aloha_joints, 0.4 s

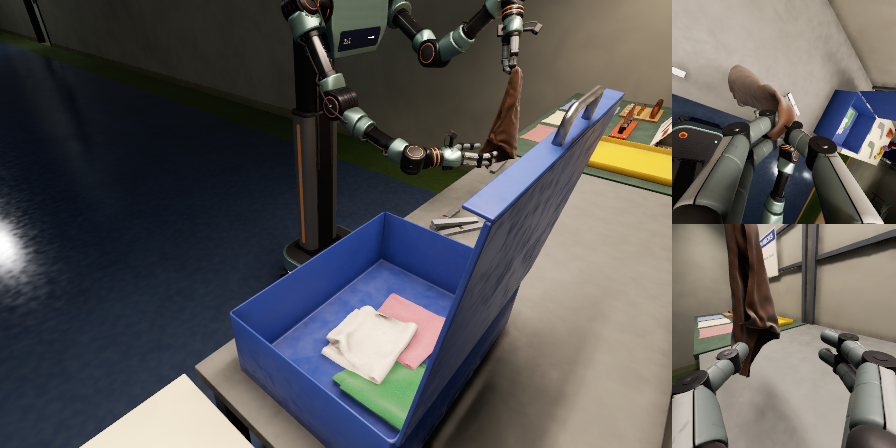R joints 26 0 48 103 -56 -21, 675 -46 990, 59 80 4, 80 -59 0, 79, tips 0 -49 145, 12 48 147, -12 47 147. L joints 55 -13 81 13 -111 137, 667 54 1220, 34 -39 -86, 42 -75 51, 0, tips 0 -10 140, 12 1 144, -12 4 143. Torso joints 824. Base. Camera 1109 -1222 1458, -56 63 -54, 74 67 0
[0.957, -0.229, 1.405, 0.222, -1.938, 2.399, 0.00, 0.000, -0.010, 0.140, 0.012, 0.001, 0.144, -0.012, 0.004, 0.143, 0.453, -0.006, 0.846, 1.806, -0.970, -0.365, 0.63, 0.000, -0.049, 0.145, 0.012, 0.048, 0.147, -0.012, 0.047, 0.147, 0.824, 0.000, 0.000, 0.000]

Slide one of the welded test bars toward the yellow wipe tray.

[0.958, -0.229, 1.405, 0.222, -1.938, 2.399, 0.00, 0.000, -0.026, 0.127, 0.012, 0.019, 0.133, -0.012, 0.020, 0.132, 0.512, -0.026, 0.741, 1.831, -0.954, -0.426, 0.63, 0.000, -0.049, 0.145, 0.012, 0.048, 0.147, -0.012, 0.047, 0.147, 0.824, 0.000, 0.000, 0.000]
